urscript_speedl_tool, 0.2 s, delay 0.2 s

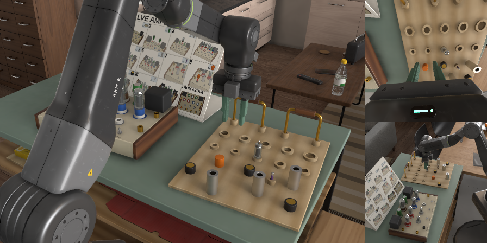R 136 486 874, -1 100 0, 89 0 -45, 34. Base. Camera 610, 0 49 87, 100 -1 0

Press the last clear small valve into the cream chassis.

speedl(in_tool([0.016, 0.115, 0.052, 0.00, 0.00, 0.00]), a=5)
rq_move(177)
set_base([0.000, 0.000, 0.00])
